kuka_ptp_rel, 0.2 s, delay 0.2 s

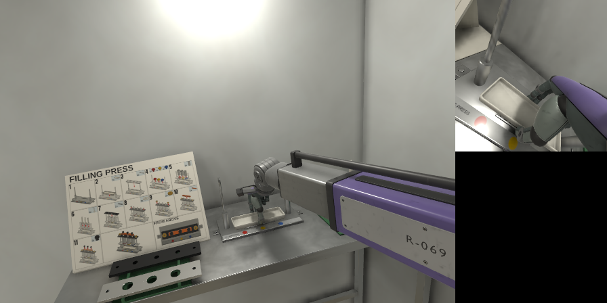R joints -16 84 141 -10 -49 18, 755 196 889, 0 2 -100, 100 5 0, 54, tips 16 11 123, 24 80 123, 6 80 123, -8 28 65, -17 31 56. Torso joints 650. Base. Camera 8 356 1366, 95 -12 -29, -16 -98 -14

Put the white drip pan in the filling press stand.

PTP_REL {A1 -0.03, A2 0.27, A3 -0.2, A4 0.02, A5 -0.27, A6 -0.02}
GRIP(70.4)
SET_thumb({thumb_x 0.5, thumb_y -8.1, thumb_z -1.0})
SET_index({index_x 0.0, index_y 7.3, index_z 0.0})
SET_middle({middle_x 0.0, middle_y 9.3, middle_z 0.0})
SET_ring({ring_x 0.1, ring_y 0.0, ring_z 3.3})
SET_little({little_x -0.3, little_y 1.0, little_z 4.7})
